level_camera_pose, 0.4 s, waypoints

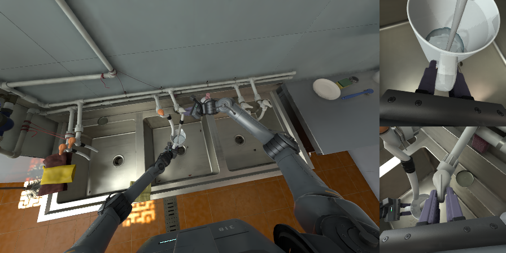R -20 729 384, -66 71 25, 36 1 93, 17. L -117 1007 215, 24 76 60, 93 0 -37, 26. Base. Head -10 69. Camera 1703, 0 93 36, 100 0 0
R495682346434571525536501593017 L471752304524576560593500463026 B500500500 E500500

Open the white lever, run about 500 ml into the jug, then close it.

R494682347433571524535500594000 L471751304524575561593500463000
